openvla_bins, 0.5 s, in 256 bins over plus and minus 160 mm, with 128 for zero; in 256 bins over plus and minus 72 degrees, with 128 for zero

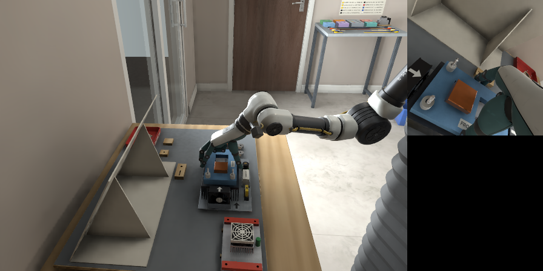R 56 90 927, -3 87 50, -99 -7 7, 96, tips 15 -13 122, 24 106 124, 6 106 125, -10 41 64, -22 40 58. Base. Camera 1466, -2 -85 -52

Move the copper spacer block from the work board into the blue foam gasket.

127 96 108 130 130 124 255 128 128 128 128 128 128 128 128 128 128 128 129 129 128 129 128 128 128
